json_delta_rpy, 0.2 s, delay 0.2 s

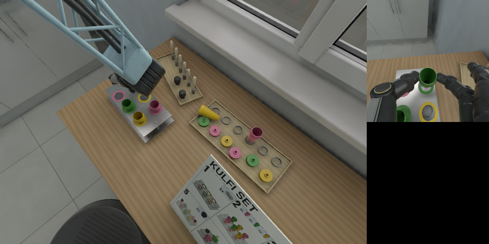R 762 47 159, 40 64 -66, 85 -52 1, 33, tips 0 -29 176, 30 94 176, 0 27 177, -30 95 176. Base. Camera 422 -352 689, 39 20 -90, 43 -90 -2

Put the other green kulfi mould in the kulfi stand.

{"arm": {"position": {"x": -0.3, "y": -0.6, "z": -21.6}, "grip": 0.12}}
